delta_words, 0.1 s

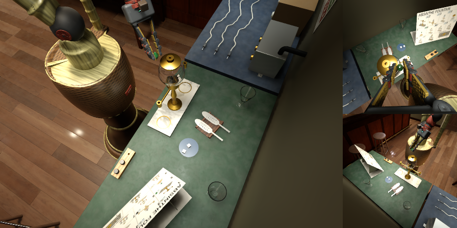R -99 574 547, 26 87 -43, -85 -1 -53, 20. Base. Camera 1862, -6 89 45, 100 6 0

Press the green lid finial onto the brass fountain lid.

R right 28 up 10 away 23 tipaway 1 ccw 5 close 20
